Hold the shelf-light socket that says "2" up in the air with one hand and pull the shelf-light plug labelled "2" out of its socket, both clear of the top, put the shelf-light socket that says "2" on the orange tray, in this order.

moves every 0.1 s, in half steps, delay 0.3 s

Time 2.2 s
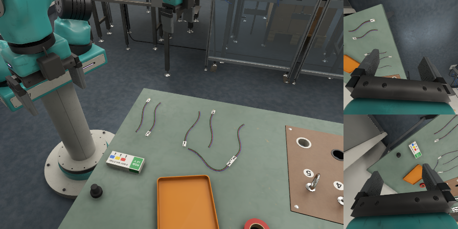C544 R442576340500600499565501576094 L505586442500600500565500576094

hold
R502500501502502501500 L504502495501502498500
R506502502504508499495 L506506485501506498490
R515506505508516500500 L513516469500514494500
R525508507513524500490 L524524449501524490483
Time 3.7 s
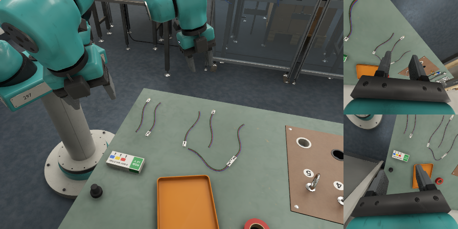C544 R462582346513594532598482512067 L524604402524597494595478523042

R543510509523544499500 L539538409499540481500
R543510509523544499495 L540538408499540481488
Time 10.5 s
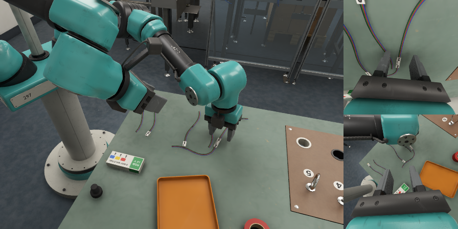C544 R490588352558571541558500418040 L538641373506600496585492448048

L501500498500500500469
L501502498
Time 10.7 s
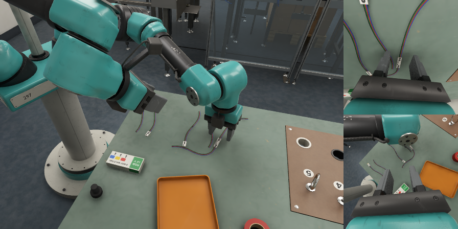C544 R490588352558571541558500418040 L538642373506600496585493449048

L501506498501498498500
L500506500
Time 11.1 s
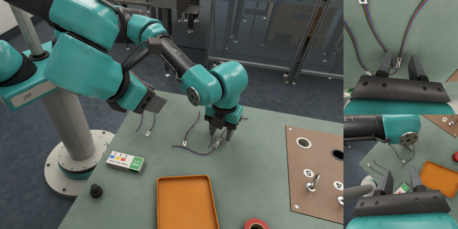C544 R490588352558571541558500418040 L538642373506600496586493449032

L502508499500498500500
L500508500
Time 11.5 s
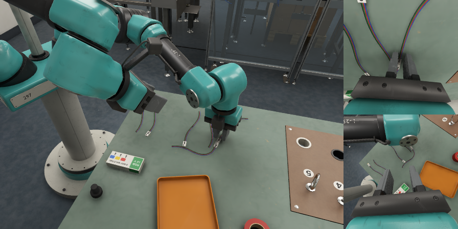C544 R490588352558571541558500418040 L538643373507600497586493450017

L500508500
L500506500
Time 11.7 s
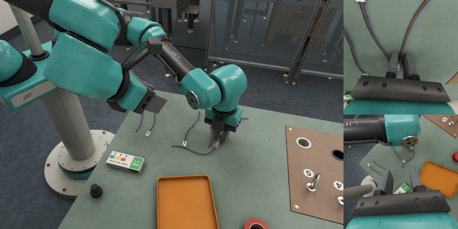C544 R490588352558571541558500418040 L538644373507600497586493450017

L500508500
L500500500
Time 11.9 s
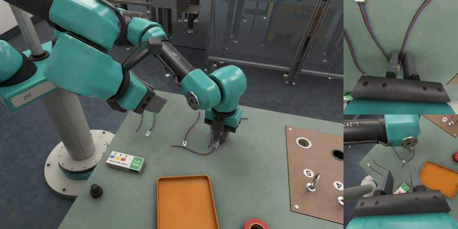C544 R490588352558571541558500418040 L538645373507600497586493450017

hold
hold
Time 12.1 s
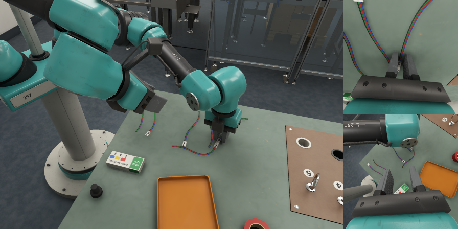C544 R490588352558571541558500418040 L538645373507600497586493450016

hold
hold
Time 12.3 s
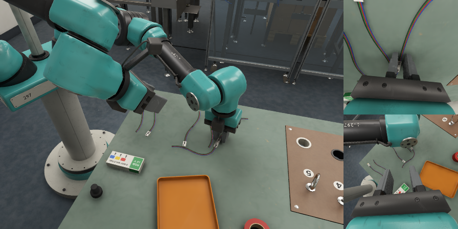C544 R490588352558571541558500418040 L538645373507600497586493450017

hold
L500500500500500500484
hold
L500502500
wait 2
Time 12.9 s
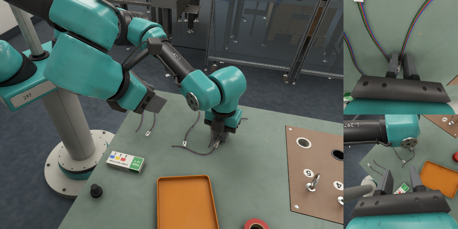C544 R490588352558571541558500418040 L538645373506600497586493450010

hold
L501492498498500501500
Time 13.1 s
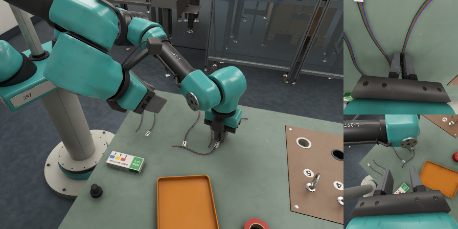C544 R490588352558571541558500418040 L538645373507600497586493450009

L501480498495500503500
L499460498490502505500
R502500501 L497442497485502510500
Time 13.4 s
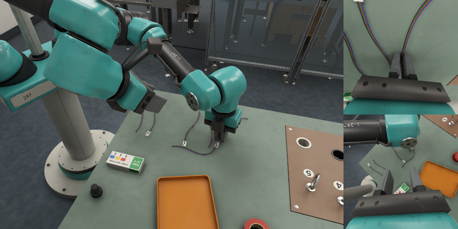C544 R490588352558571541558500418040 L538645373506600496586493450009

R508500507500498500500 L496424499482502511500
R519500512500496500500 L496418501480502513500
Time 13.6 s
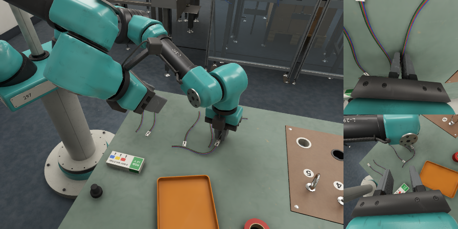C544 R490588352558571541558500418040 L538641372504600493586493450009

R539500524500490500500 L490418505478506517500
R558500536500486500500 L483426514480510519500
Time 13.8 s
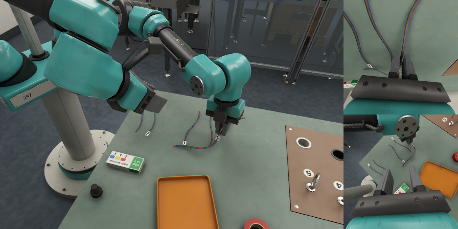C544 R491588352557571541558500419040 L538633372500599486586493450010

R574500547500484500500 L476434526479514521500
R581498551500482500500 L471442533481516523500
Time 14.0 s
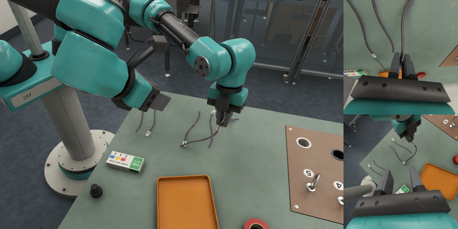C544 R495588355556571543561500421040 L537624372494597478586493449009

R578500548500482500500 L473454534484516520500
R570502544501484498500 L475464528487514517500
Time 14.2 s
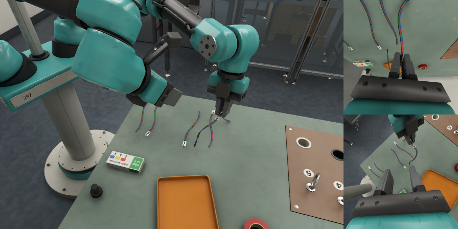C544 R503588360553571546566500425040 L534616375486594470583495445009

R558508538501486498500 L481472522490510514500
R547516531500490500500 L487482515493508510500
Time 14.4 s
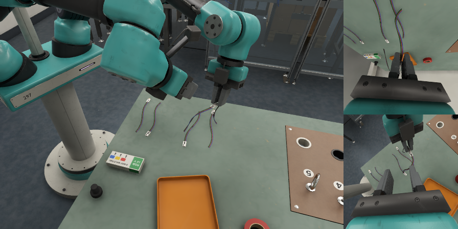C544 R512588365549571550571500430040 L531611379477591465580498440009

R532522524500494500500 L493492508
R520528516 L497498503499502502500
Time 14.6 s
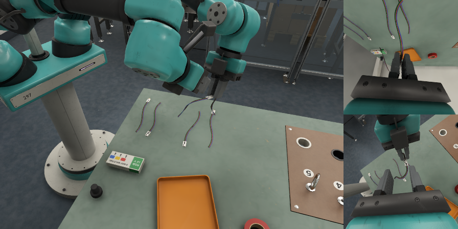C544 R518588370547571553575500434040 L529608381471588463578499437009

R510524509
R505518506 L500500500
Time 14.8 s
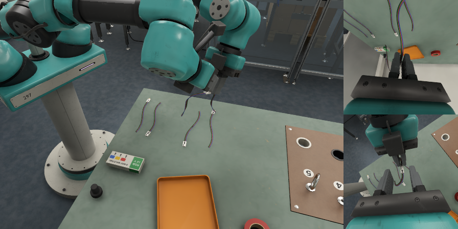C544 R522591373545571554576500436040 L528607382468587462577500436009

R503508503
R502504501
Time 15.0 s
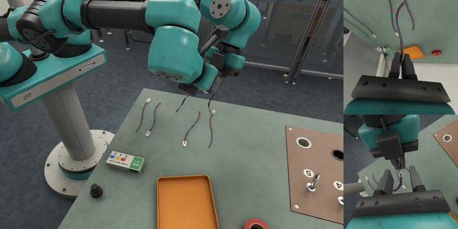C544 R523594374545571554577500436040 L527607382468587462576500435009

hold
hold
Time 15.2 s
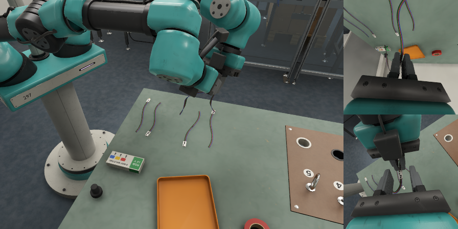C544 R524595375545571554577500436040 L528606382468587462576500435009

hold
hold
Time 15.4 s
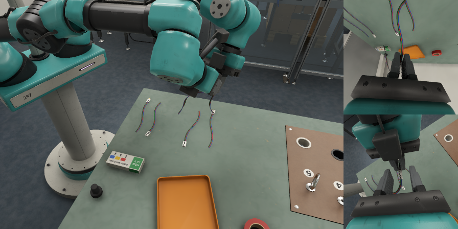C544 R524595375545571554577500436040 L528606382468587462576500435009

hold
R499504502500500500496
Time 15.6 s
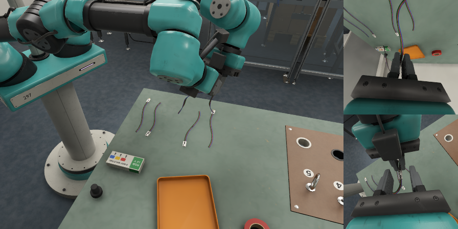C544 R524595375545571554577500436040 L528606382468587462576500435009

R499510502500500500488
R501516504
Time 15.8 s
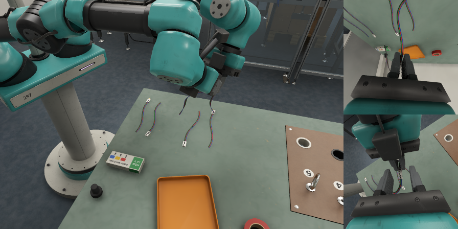C544 R524595375545571554577500436040 L528606382468587462576500435009

R500520506502500501496
R500516506
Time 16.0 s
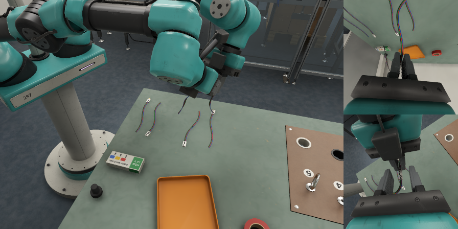C544 R524596375545571554577500436030 L528606382468587462576500435009

R499512504
R499504502
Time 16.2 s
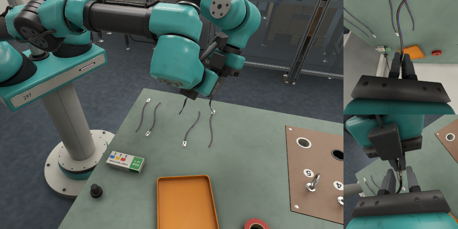C544 R524598376545571554577500436026 L528606382468587462576500435009

hold
R500500500500500500474
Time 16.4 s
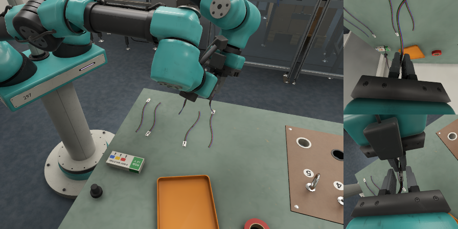C544 R524599376545571555577501436026 L528606382468587462576500435009

hold
hold
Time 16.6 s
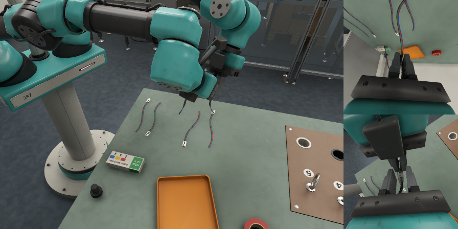C544 R524599376545571555577501436026 L528606382468587462576500435009

hold
hold
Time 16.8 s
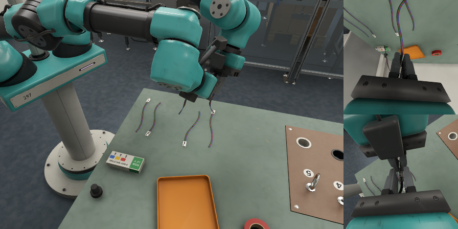C544 R524599376545571555577501436010 L528606382468587462576500435009

hold
R499498498
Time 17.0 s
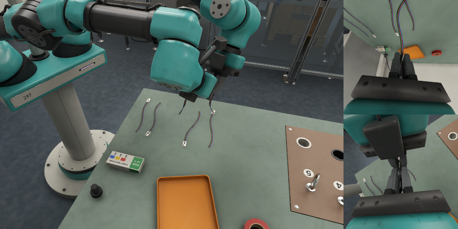C544 R524599376545571555577501436009 L528606382468587462576500436009

R496496493
R489490486
R483486480
R480482475 L503502503
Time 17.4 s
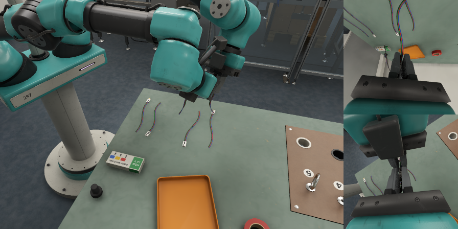C544 R523599376545570555577501436009 L527606382468587462576500436009

R483484480
R489490488
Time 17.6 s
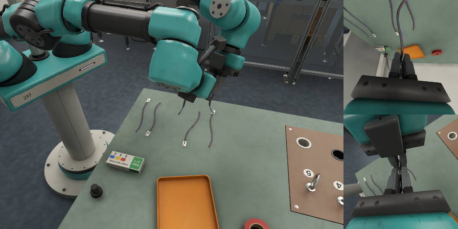C544 R522598374545570555577501436009 L527606382468587462576500436009

R494494492
hold
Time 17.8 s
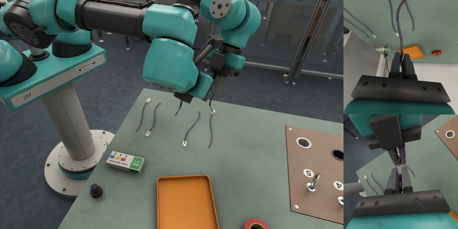C544 R520596371545571555577501436009 L528606382468587462576500435009

R498498499
hold
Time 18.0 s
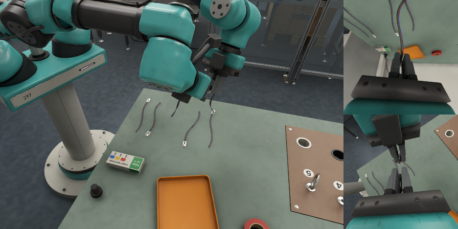C544 R519595370545571555577501436009 L528606382468587462576500436009

hold
hold
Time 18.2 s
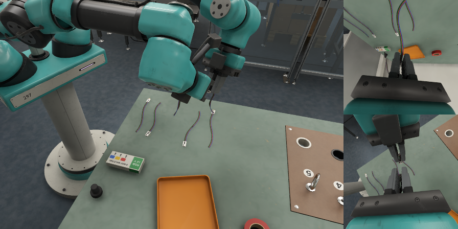C544 R519595370545571555577501436009 L528606382468587462576500436009

hold
hold
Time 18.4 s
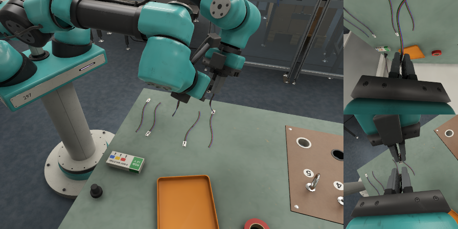C544 R519595370545571555577501436009 L528606382468587462576500435009

hold
R498510491499500498500 L500500500501502498500
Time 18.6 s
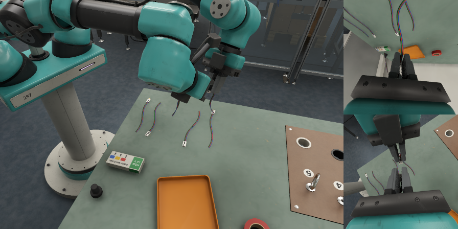C544 R519595370545571555577501436009 L528606382468587462576500435009

R497522482 L502500501501508496500
R493542469497502497500 L502500499500514492500
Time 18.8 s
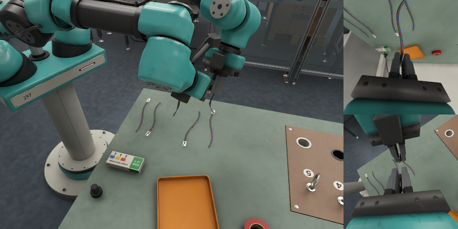C544 R519595370545571555577501436009 L528606382468587462576500435009

R492562458495502494500 L504498499501520488500
R489574445494500492500 L504496499503528484500
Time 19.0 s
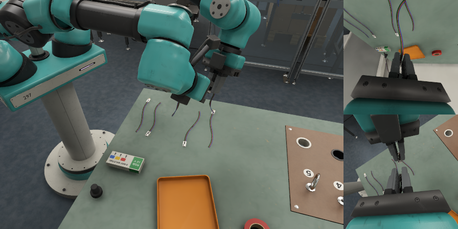C544 R518597368546570554577499436009 L528606382468587463575499433009

R490582443492500491500 L504500499503532482500
R493580452493500494500 L505498497504532480500
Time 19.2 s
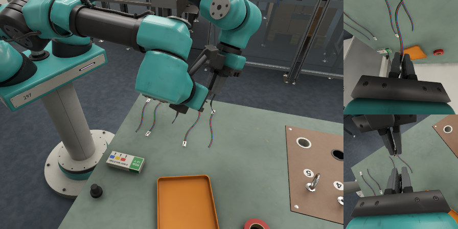C544 R517604364548570553576497435009 L528606382469589466569496428009

R500572465495502494500 L505496497504530480500
R510570482 L504498499503532482500
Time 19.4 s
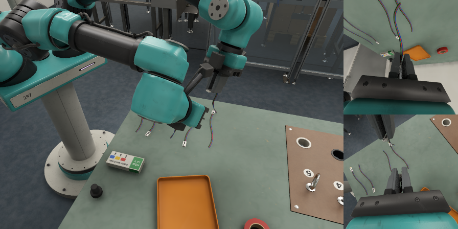C544 R516613357550570551576492436009 L529606382472591471559493420009

R518568495 L507498498503532482500
R520562504 L509498498504532480500
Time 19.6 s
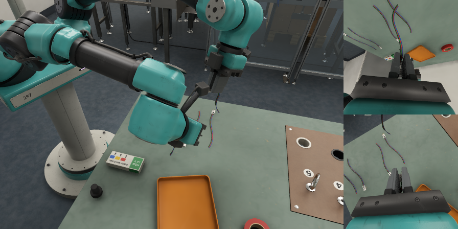C544 R516621353551570550576490436009 L529606382475594475549490413009

R515552505 L505498497504530480500
R512542503 L505496497503528482500
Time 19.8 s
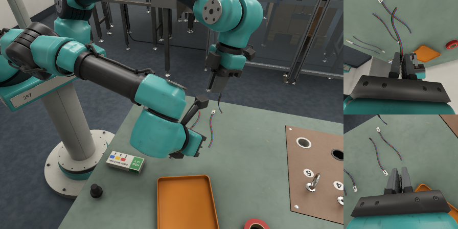C544 R518629353552570549576489435009 L530605381479595479537488408009

R507534504 L504498499502524486500
R503524503 L504498499501516490500
